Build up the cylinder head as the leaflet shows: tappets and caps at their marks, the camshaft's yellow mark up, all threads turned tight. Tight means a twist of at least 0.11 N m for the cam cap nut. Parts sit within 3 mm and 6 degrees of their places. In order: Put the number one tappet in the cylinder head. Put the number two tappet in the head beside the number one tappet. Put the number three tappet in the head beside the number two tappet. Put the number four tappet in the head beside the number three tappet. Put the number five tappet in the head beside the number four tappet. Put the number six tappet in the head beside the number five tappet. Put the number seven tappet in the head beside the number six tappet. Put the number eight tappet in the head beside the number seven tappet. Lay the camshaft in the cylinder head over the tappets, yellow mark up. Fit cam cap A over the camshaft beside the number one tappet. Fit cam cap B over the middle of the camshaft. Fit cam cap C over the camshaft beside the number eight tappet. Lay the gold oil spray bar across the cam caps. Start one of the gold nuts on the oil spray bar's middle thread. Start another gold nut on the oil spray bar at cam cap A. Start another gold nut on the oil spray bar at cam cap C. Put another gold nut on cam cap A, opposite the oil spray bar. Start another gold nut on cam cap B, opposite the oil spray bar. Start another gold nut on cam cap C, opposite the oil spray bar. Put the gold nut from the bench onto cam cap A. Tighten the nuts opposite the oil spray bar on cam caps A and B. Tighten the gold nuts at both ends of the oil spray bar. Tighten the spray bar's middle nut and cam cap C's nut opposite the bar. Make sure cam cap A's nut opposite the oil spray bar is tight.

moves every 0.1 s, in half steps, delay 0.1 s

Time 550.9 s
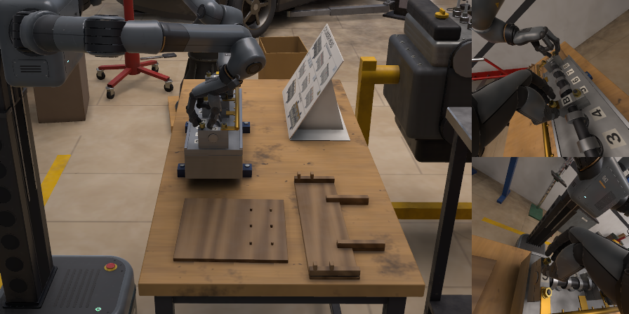C527 R481670638493600503407493535020t517528624i525566625m506565625r487540567e428604607 L495669690500600492492508599020t517472624i525435624m506435625r487460566e441603785

L498500498
hold
hold
R500500502
L500500502
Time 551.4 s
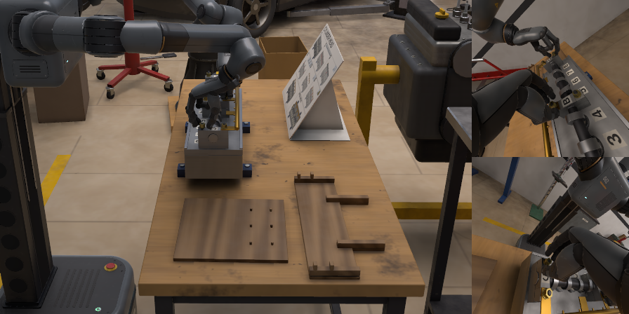C527 R481670638494600503407493535020t517528624i525566625m506565625r487540567e428604607 L495669690500600493492507599020t517472624i525435624m506435625r487460566e441603785

R498498502
hold
R500500502 L500500500
hold
Le501514504
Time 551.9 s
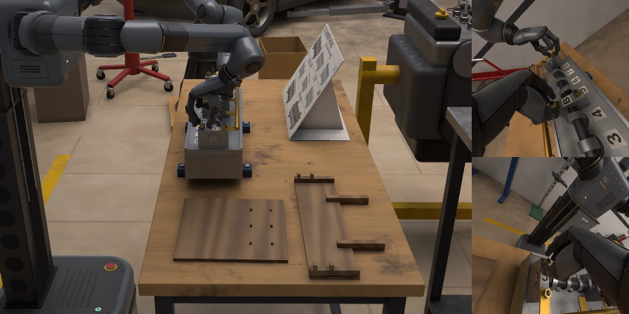C527 R481669638494600503407493535020t517528624i525566625m506565625r487540567e428604607 L495669690500600493492507599020t517472624i525435624m506435625r487460566e441603785

Le500532510
L498500500e499548515
Le500560512
Re500498500 Le498562509
Le497560505
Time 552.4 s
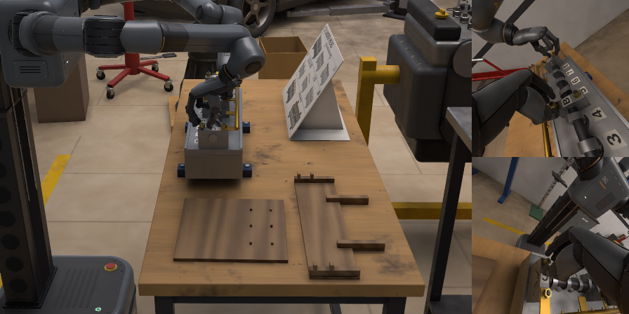C527 R481669638494600503407493535020t517528624i525566625m506565625r487540567e428604607 L495669690500600493492507599020t517472624i525435624m506435625r487460566e441616788

Le498544500
L500500498
hold
hold
hold
R500500498498516498500 L498500502500476498500
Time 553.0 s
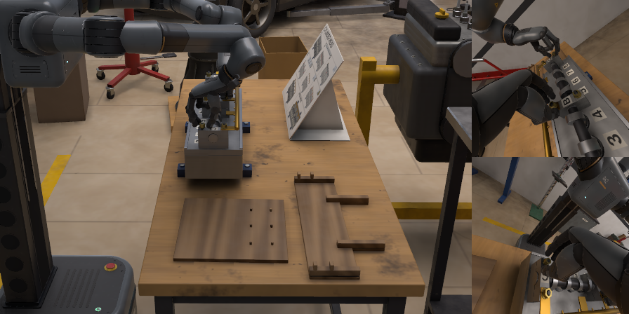C527 R481669638494600503407493535020t517528624i525566625m506565625r487540567e428604607 L495669690500600493492507599020t517472624i525435624m506435625r487460566e440621788

R499500496498534498500 L498498502500450498500
R497500496500540500500 L494496501500444498500
R498500498500540500500 L493498497500446500500
R498500498500540500500e477490478 L497500496498446500500
R500500500500538500500 L500500498498442500500
